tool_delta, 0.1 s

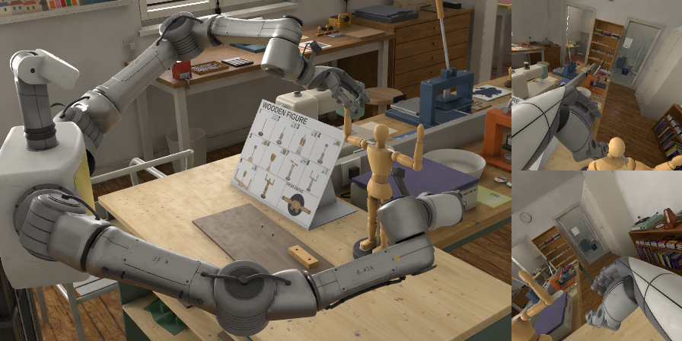R 350 658 1287, 0 39 92, 100 0 0, 39, tips 14 23 134, 26 78 136, 7 78 135, -11 43 71. L 229 525 1572, 67 67 -33, -42 -2 -91, 47, tips 13 -19 134, 25 -82 135, 7 -82 136, -11 -43 71. Base. Camera 939, -2 40 91, 100 5 0

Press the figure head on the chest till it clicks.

R500501501500500500500t500500500i500501499r500500500 L491476455500499500501t500500500i500500500m500499500r500500500 B500500500
